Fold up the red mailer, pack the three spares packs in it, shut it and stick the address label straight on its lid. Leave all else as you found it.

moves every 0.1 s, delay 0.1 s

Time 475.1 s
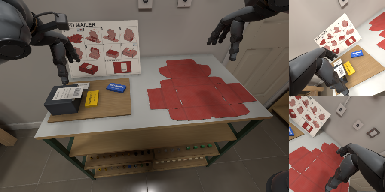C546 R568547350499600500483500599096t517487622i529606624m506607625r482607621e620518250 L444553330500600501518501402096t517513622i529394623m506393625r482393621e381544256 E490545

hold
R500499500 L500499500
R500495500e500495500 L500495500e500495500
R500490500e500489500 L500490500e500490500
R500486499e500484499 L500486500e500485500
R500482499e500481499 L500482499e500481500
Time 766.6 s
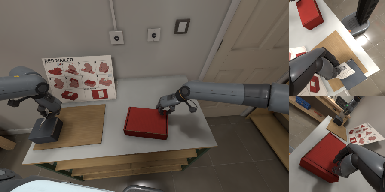C550 R531648341500600500401500515011t517533624i525560625m506561624r486560621e605554282 L388629327435576494424435493000t517457622i524446624m506444624r487449621e380532257 E509550

L540500501500517503500
L543500501500518504500
L543500501501518504500
L543500501501519503500
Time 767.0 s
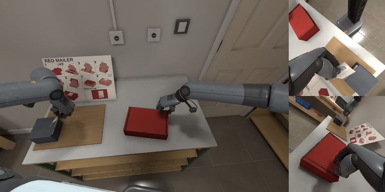C550 R531648341500600500401500515011t517533624i525560625m506561624r486560621e605554282 L404629328432573511428431511000t517457622i524446624m506444624r487449621e379538260 E509550

L542500500501519503500
L541501500501518503500e503524515
L542501501501518503500e505525518
L542500501501518503500e506528517
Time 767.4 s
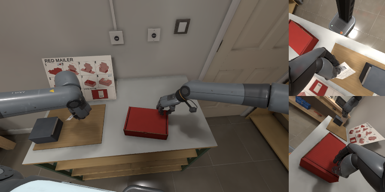C550 R531648341500600500401500515011t517533624i525560625m506561624r486560621e605554282 L423629329434569531437428529000t517457622i524446624m506444624r487449621e380549266 E509550

L541500501502519503500m500506497e507528516
L541500501502519502500e510526518
L541500500502518502500
L541500501503518503500
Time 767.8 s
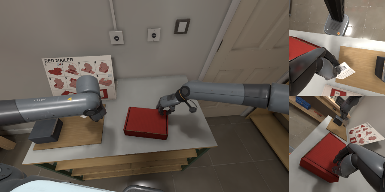C550 R531648341500600500401500515011t517533624i525560625m506561624r486560621e605554282 L441629330443565550451424543000t517457622i524446624m506444624r487449621e385561274 E509550

L541501501503518502500
L541501501503519502500
L540501501503519502500
L540500501503518501500
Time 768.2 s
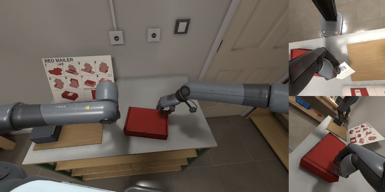C550 R531648341500600500401500515011t517533624i525560625m506561624r486560621e605554282 L459629331457561567467421551000t517457622i524446624m506444624r487449621e393571283 E509550

L540500501503518501500
L540500501503518501500
L540501502504518501500
L540501502504519501500
